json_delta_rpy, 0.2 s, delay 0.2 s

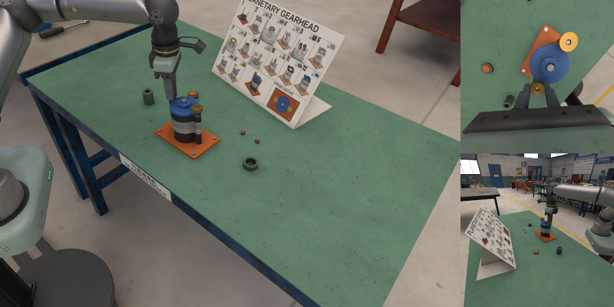R 515 175 962, 0 1 -100, -32 -95 0, 29. Base. Camera 477 -624 1509, 18 68 -71, 97 -23 3

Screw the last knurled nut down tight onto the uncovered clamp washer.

{"arm": {"position": {"x": 0.0, "y": -0.1, "z": 0.0}, "rotation": {"roll": 0.3, "pitch": -0.1, "yaw": -0.2}, "grip": 0.35}}
